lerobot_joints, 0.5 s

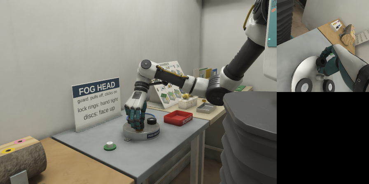R joints 18 31 94 68 -99 -67, 440 -303 921, 1 0 -100, 18 98 0, 35, tips 15 21 124, 24 71 125, 7 71 125, -10 43 56, -22 42 51. Torso joints 434. Camera 228 472 1234, 26 -94 -21, -97 -26 -3
{"j1.pos": 18.2, "j2.pos": 30.9, "j3.pos": 93.7, "j4.pos": 68.0, "j5.pos": -99.4, "j6.pos": -67.5, "grip.pos": 37, "thumb_x.pos": 15.1, "thumb_y.pos": 20.7, "thumb_z.pos": 124.2, "index_x.pos": 23.9, "index_y.pos": 70.8, "index_z.pos": 125.4, "middle_x.pos": 6.7, "middle_y.pos": 71.0, "middle_z.pos": 125.3, "ring_x.pos": -10.2, "ring_y.pos": 42.6, "ring_z.pos": 55.7, "little_x.pos": -22.1, "little_y.pos": 42.0, "little_z.pos": 51.1, "t1.pos": 433.9}

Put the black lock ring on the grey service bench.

{"j1.pos": 18.1, "j2.pos": 32.3, "j3.pos": 101.3, "j4.pos": 70.0, "j5.pos": -101.3, "j6.pos": -59.4, "grip.pos": 21, "thumb_x.pos": 15.9, "thumb_y.pos": 32.6, "thumb_z.pos": 122.1, "index_x.pos": 22.9, "index_y.pos": 64.2, "index_z.pos": 124.3, "middle_x.pos": 6.2, "middle_y.pos": 63.8, "middle_z.pos": 123.0, "ring_x.pos": -10.4, "ring_y.pos": 42.7, "ring_z.pos": 55.7, "little_x.pos": -21.4, "little_y.pos": 41.2, "little_z.pos": 51.7, "t1.pos": 434.0}
